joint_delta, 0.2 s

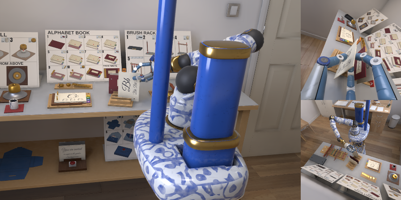R joints 74 67 70 130 20 23 -25, 455 124 942, 26 89 -37, 96 -27 1, 21, tips 0 -19 146, 16 9 147, -16 9 147. Torso joints 508. Base. Camera -970 426 1476, 88 -24 -41, -23 -97 6

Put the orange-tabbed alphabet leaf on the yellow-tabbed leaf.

R530597486489484525450491t500504500i497498500m505497500 B500500500
